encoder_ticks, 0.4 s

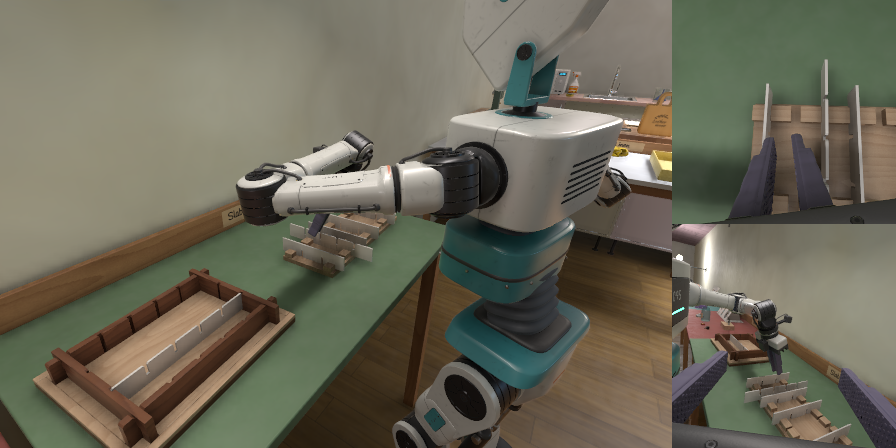R joints -19 55 44 123 -36 75 -55, 325 -237 325, 23 97 -7, 97 -23 3, 128. L joints 78 49 -79 127 -119 103 104, 443 229 96, 36 22 -91, 51 -86 0, 19. Torso joints 379. Base. Camera -266 721 538, 70 -56 -44, -61 -79 2
1837,2678,2547,3447,1643,2896,1420,128,2933,2600,1149,3490,690,3222,3229,19,379,0,0,2048

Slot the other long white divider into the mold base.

1838,2678,2547,3447,1644,2896,1420,128,2952,2523,1129,3458,689,3191,3168,19,379,0,0,2048
